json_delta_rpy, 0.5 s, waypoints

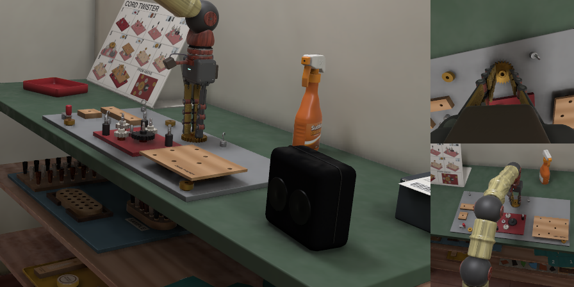R 751 70 43, 0 0 -100, 2 -100 0, 33. Base. Camera 68 -1362 435, 44 86 -26, 89 -44 7

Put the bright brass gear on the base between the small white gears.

{"arm": {"position": {"x": -0.8, "y": -0.2, "z": -3.6}, "rotation": {"roll": -0.1, "pitch": 0.3, "yaw": 0.0}, "grip": 0.07}, "base": {"forward": -0.2, "left": 0.2, "turn_left": 0.0}}
